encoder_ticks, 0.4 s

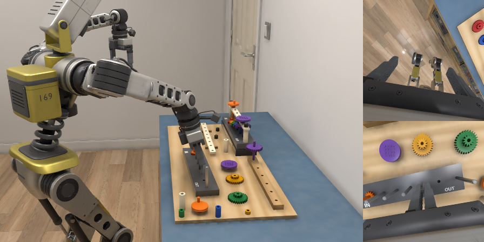R joints 61 123 -84 130 -104 56 53, 230 -503 84, 21 -18 -96, -61 -79 1, 6. L joints 114 35 -86 104 -67 101 -108, 387 116 290, 0 0 -100, 0 -100 0, 110. Torso joints 377. Base. Camera -598 -1260 610, 66 67 -33, 71 -70 -1
2741,3446,1092,3528,861,2685,2648,6,3340,2448,1066,3234,1289,3202,822,110,377,0,0,2048

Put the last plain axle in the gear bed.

2741,3446,1092,3528,861,2685,2648,23,3340,2448,1066,3234,1289,3202,822,110,377,0,0,2048
